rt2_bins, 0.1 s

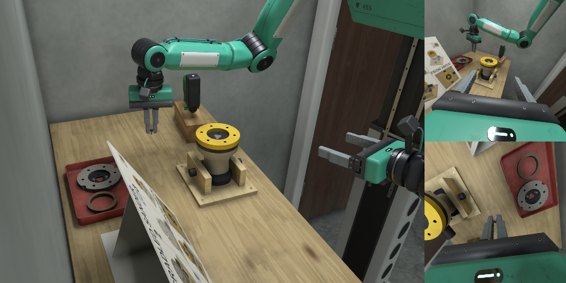R 474 -434 174, 1 0 -100, 87 -49 1, 8. L 301 28 292, -1 -99 -17, -100 1 0, 85. Base. Camera 954 381 710, -56 -65 -52, -77 63 4

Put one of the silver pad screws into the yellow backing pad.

0 114 138 136 128 128 121 255 128 128 128 128 128 128 58 128 128 128
